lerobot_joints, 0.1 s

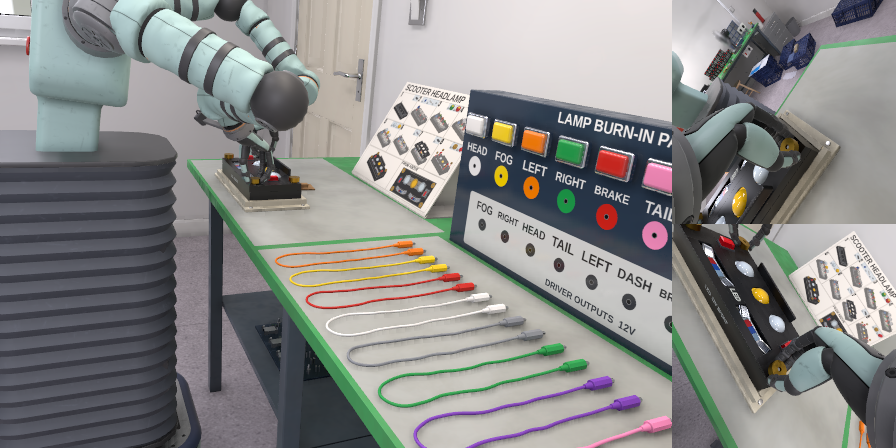R joints 61 50 -82 137 50 -98 115, 349 -77 66, 0 0 -100, 94 34 0, 17, tips 13 24 104, 18 54 105, 3 53 105. L joints 104 34 -128 77 -67 93 -6, 442 177 66, 0 -1 -100, 97 -24 0, 16, tips 12 -24 104, 17 -52 105, 3 -54 105. Torso joints 245. Base. Camera 14 -1279 381, 39 87 -31, 92 -39 7
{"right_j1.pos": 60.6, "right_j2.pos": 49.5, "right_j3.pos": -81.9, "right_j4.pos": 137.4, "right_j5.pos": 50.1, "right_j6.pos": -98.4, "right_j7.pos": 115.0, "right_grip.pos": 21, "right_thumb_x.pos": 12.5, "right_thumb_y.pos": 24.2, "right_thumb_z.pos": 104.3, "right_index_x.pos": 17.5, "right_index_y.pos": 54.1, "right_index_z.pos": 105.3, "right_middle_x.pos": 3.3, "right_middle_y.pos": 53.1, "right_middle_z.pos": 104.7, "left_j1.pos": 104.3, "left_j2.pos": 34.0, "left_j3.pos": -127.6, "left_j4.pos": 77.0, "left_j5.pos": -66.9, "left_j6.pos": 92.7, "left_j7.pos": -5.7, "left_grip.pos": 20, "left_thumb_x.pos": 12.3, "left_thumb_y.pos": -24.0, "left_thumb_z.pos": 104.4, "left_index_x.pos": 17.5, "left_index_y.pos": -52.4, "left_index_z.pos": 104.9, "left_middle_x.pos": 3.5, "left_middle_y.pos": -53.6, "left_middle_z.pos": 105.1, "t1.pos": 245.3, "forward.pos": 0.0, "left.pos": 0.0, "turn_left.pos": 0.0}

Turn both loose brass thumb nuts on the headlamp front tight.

{"right_j1.pos": 57.9, "right_j2.pos": 41.6, "right_j3.pos": -78.7, "right_j4.pos": 135.6, "right_j5.pos": 62.4, "right_j6.pos": -124.1, "right_j7.pos": 141.6, "right_grip.pos": 3, "right_thumb_x.pos": 15.2, "right_thumb_y.pos": 41.5, "right_thumb_z.pos": 99.0, "right_index_x.pos": 16.9, "right_index_y.pos": 41.9, "right_index_z.pos": 101.2, "right_middle_x.pos": 3.8, "right_middle_y.pos": 49.0, "right_middle_z.pos": 102.6, "left_j1.pos": 107.5, "left_j2.pos": 30.1, "left_j3.pos": -129.6, "left_j4.pos": 80.8, "left_j5.pos": -74.7, "left_j6.pos": 92.3, "left_j7.pos": -16.0, "left_grip.pos": 2, "left_thumb_x.pos": 12.0, "left_thumb_y.pos": -41.2, "left_thumb_z.pos": 98.6, "left_index_x.pos": 16.9, "left_index_y.pos": -42.2, "left_index_z.pos": 101.3, "left_middle_x.pos": 3.9, "left_middle_y.pos": -46.8, "left_middle_z.pos": 102.5, "t1.pos": 244.9, "forward.pos": 0.0, "left.pos": 0.1, "turn_left.pos": 0.0}
